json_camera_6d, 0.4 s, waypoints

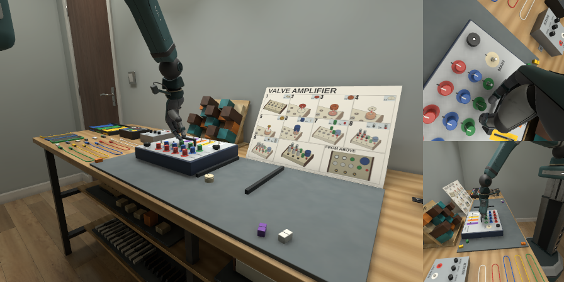R -110 -19 807, 43 89 -14, -44 34 83, 11, tips 15 28 124, 15 65 125, 6 44 74. Base. Camera 266, -1 -97 -23
{"arm": {"position": [-0.110, -0.019, 0.807], "rotation": [-0.787, 0.299, -0.540, -0.440, 0.341, 0.830], "gripper": 0.011, "thumb": [0.015, 0.028, 0.124], "index": [0.015, 0.065, 0.125], "middle": [0.006, 0.044, 0.074]}, "base": [0.000, 0.000, 0.000]}

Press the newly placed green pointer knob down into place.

{"arm": {"position": [-0.110, -0.026, 0.805], "rotation": [-0.787, 0.303, -0.537, -0.438, 0.337, 0.833], "gripper": 0.011, "thumb": [0.015, 0.028, 0.124], "index": [0.015, 0.065, 0.125], "middle": [0.006, 0.044, 0.075]}, "base": [0.000, 0.000, 0.000]}
